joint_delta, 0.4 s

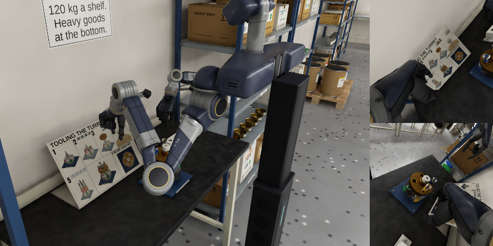R joints 32 66 -79 86 96 -77 -58, 437 -25 233, 0 2 -100, -28 96 2, 29, tips 15 17 125, 15 77 125, 6 43 74, -10 40 64, -21 39 59. L joints 83 57 -55 118 68 -96 2, 405 331 341, 0 0 -100, -97 26 0, 24, tips 15 -19 125, 15 -74 125, 6 -43 74, -10 -40 66, -21 -39 60. Torso joints 754. Base. Camera -391 1029 892, 51 -74 -44, -81 -58 2

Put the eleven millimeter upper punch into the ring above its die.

R628497507484509470458499t500500500i500499500m500500500r500500502l500500500 L500500500500499500500500t500501500i500500500m500500499r500500500l500500500 B500500500
